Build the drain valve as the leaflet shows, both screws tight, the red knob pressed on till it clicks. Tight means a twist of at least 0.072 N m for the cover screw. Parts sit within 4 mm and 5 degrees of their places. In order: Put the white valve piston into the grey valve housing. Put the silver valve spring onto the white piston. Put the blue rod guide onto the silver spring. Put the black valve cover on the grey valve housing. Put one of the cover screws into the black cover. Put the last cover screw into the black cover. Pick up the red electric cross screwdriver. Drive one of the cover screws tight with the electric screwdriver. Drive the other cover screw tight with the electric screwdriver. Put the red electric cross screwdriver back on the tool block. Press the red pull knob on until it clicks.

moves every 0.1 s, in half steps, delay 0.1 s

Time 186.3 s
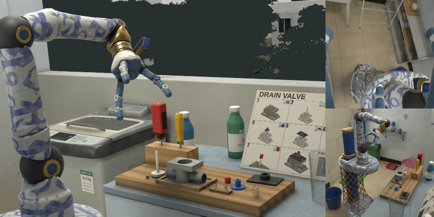C512 R480560577525564427406500467142t500418647i571541647m429541647e408514564

hold
R500500502t500506500i495497500m505497500
R501500504t500512500i490494500m510494500
R501500504t500511500i490494500m510494500
Rt500509499i491495499m509495499
Rt500506500i491495500m509495500
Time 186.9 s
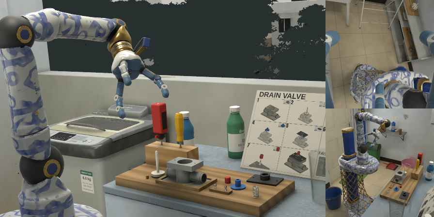C512 R481560578525564427406499467127t500429647i562535647m438536647e408514564

Rt500505500i490495500m510495500
Rt500506500i490494500m510494500
Rt500507500i490494500m510494500
Rt500508500i490494500m510494500
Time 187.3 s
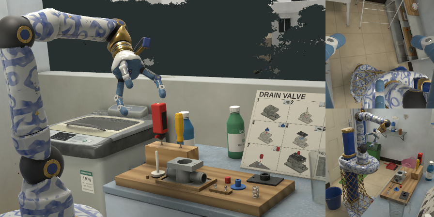C512 R480560578525564427406499467105t500436647i551529647m449529647e408514564

Rt500508500i490494500m510494500
Rt500508500i490494500m510494500
Rt500508500i490494500m510494500
Rt500509500i489494500m511494500 B506500500
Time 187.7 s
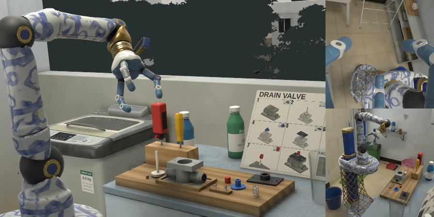C512 R480560578525564427406499467080t500446647i539522647m461522647e408514564

Rt500510500i489494500m511494500 B515500500
Rt500512500i489494500m511494500 B525500500
Rt500512500i490494500m510494500 B533500500
Rt500512500i495497500m505497500 B537500500
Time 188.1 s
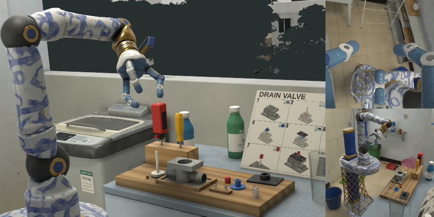C512 R485560582525564427406500467053t500458647i527516647m473516647e413514568

Rt500513500i496497500m504497500 B539500500
Ri499499500m501499500 B538500500
Rt500506498i489494496m510494496 B534500500
Rt500502500i499500500m501500500 B526500500
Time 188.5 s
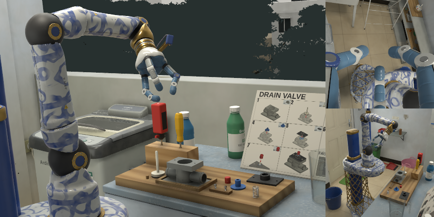C512 R498560592525564427406499467034t500473647i521512647m479512647e425514578

Rt500504499i496498498m504498498 B515500501
Rt500499501i504502502m496502502
Rt500502500
Ri503502501m497502501
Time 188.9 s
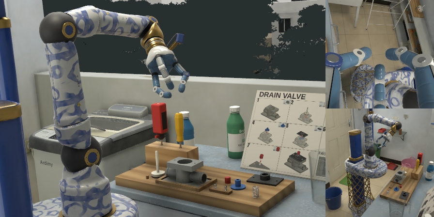C512 R503560597525564427406499467025t500477646i516510646m483510646e431514583

Rm499501500
hold
hold
R500500500
